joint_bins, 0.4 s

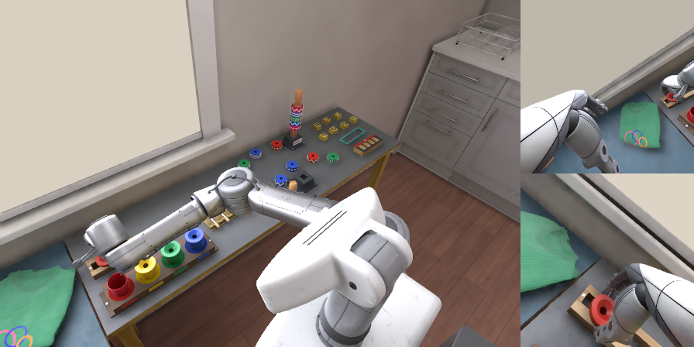R joints 79 10 -80 76 41 -77 88, 704 155 37, 0 0 -100, 100 2 0, 53, tips 12 13 134, 25 82 136, 7 82 136, -10 44 71. L joints 40 85 -3 124 81 -93 45, 548 423 338, 0 0 -100, -100 0 0, 104, tips 9 10 133, 25 -112 135, 7 -113 135, -11 -113 131. Torso joints 627. Base. Camera 21 223 895, 49 -53 -69, -71 -70 3

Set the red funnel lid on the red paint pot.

129 129 129 129 129 127 128 91 128 132 127 128 128 128 128 127 127 128 128 126 128 128 128 128 128 128 128 255 128 128 128 128 128 128 128 128 128 128 128 128 128 128 128 128
